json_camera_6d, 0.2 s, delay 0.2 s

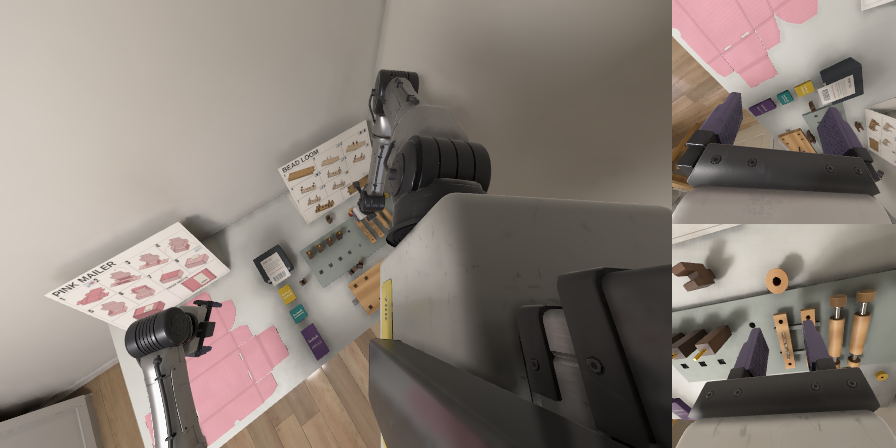R 108 -44 948, -11 21 97, 82 -53 21, 45. L -337 268 588, 0 36 93, 7 -93 36, 94. Base. Head -86 69. Camera 974, 0 -36 -93
{"right": {"position": [0.108, -0.044, 0.948], "rotation": [-0.562, -0.819, 0.117, 0.820, -0.533, 0.207], "gripper": 0.045}, "left": {"position": [-0.337, 0.268, 0.588], "rotation": [-0.998, -0.064, 0.024, 0.069, -0.930, 0.362], "gripper": 0.094}, "base": [0.000, 0.000, 0.000], "head": [-1.502, 1.200]}

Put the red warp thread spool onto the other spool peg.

{"right": {"position": [0.070, -0.079, 0.996], "rotation": [-0.555, -0.829, 0.071, 0.821, -0.532, 0.208], "gripper": 0.045}, "left": {"position": [-0.337, 0.269, 0.588], "rotation": [-0.998, -0.064, 0.025, 0.069, -0.930, 0.362], "gripper": 0.094}, "base": [0.000, 0.000, 0.000], "head": [-1.502, 1.200]}
